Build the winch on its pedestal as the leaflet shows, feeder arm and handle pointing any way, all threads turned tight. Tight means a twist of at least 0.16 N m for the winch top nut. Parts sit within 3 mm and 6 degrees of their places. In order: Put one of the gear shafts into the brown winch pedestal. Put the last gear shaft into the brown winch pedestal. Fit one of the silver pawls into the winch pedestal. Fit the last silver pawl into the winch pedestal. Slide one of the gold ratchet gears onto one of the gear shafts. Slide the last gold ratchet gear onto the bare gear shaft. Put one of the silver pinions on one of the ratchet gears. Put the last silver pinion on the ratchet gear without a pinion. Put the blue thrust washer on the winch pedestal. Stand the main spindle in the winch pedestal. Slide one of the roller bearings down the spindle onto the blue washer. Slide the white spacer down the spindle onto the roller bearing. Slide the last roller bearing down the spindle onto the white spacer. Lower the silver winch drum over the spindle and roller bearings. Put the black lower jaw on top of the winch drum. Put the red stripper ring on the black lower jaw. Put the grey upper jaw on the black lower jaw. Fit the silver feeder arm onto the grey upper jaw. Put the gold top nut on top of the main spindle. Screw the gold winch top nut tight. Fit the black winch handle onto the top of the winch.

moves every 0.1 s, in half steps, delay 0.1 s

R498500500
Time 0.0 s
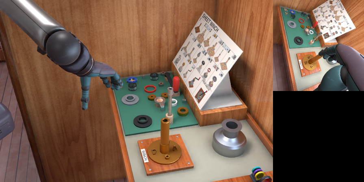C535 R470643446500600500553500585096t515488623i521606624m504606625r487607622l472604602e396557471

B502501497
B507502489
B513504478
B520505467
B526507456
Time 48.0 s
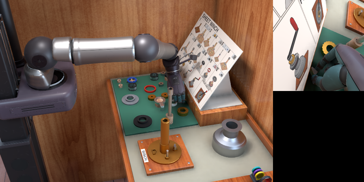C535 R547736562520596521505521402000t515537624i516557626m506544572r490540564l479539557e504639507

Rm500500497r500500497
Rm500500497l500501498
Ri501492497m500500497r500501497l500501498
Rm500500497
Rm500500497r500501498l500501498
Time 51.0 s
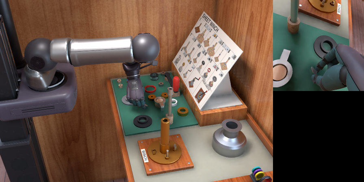C535 R502735551521596519497521402000t515537624i516556626m507545563r490543556l478542551e504634497

hold
R500500500494500501500
R500500502486500500500
R499502504480500501500
R499502506475500503500
R499504504480500501500
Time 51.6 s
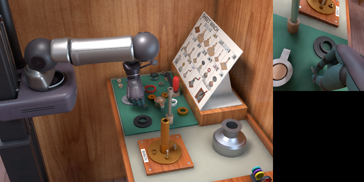C535 R502735552520597512497512401000t515537624i516556626m507545563r490543556l478542551e504635503

R500506502486500502500t501508498i501493498
R498506500492500501500t500503499i500498499
Rt500499500i500501500
Rt500496500i500503500
Rt500495500i500504500
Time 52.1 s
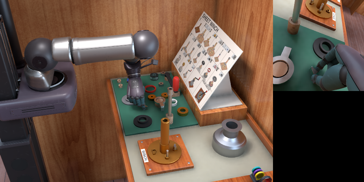C535 R502736552519598503496503400000t515536624i516557626m507545563r490543556l478542551e504636508

Rt500491500i499510500m500498503r500500503l501498504
Rt500493500i499508500m500499504r500499504l500499503
Rt500496500m500499508r500498507l501498506
Rl500499503
Rm500500503r500500503l500500503
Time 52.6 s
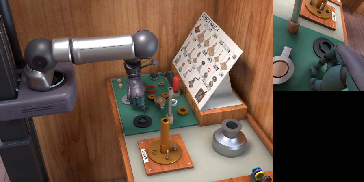C535 R502737552519598503496503400013t515527624i515567626m507543569r490541562l478540556e504636508

Ri500499500m500500502r500500502l500500502
Rm500500502r500500502
hold
Rm500500502r500499501l501500501
Rr500499501
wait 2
R498480498500496500500t500498500i499502500
R499462496500488500500
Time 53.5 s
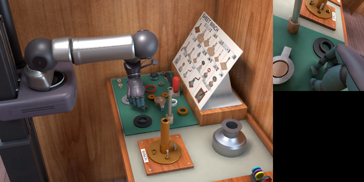C535 R502736552519598503497504400013t515527624i515566626m507543574r490540566l479539559e504636508

R501462494500464498500i500502500
R501474490500438498500e498460484
R502484486498420498500
R502486486498412498500
R502488486498408498500
